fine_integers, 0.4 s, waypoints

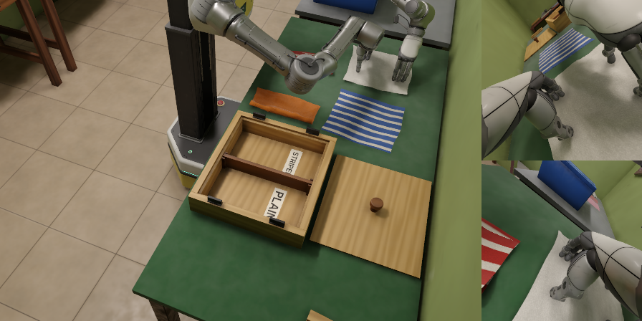R 599 111 16, 0 1 -100, -1 100 1, 69, tips 12 8 134, 25 94 135, 6 93 135, -12 94 131. L 757 111 16, 0 -1 -100, 0 100 -1, 68, tips 12 -9 134, 25 -93 135, 6 -93 135, -11 -94 131. Base. Camera 640 -1365 1064, -22 59 -77, 93 37 1
59950,11143,1560,83,-31390,-124,6907,1163,806,13381,2463,9364,13529,639,9303,13491,-1160,9410,13149,75659,11070,1610,-54,31392,-93,6849,1172,-868,13395,2458,-9327,13516,628,-9347,13516,-1142,-9379,13140,0,0,0

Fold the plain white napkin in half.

59965,11145,1482,82,-31385,-103,5603,1292,1481,13377,2461,8532,13529,642,8682,13496,-1157,8628,13149,75597,11134,1478,-53,31394,-94,5380,1333,-1646,13395,2455,-8468,13516,626,-8581,13520,-1139,-8602,13140,-10,17,1
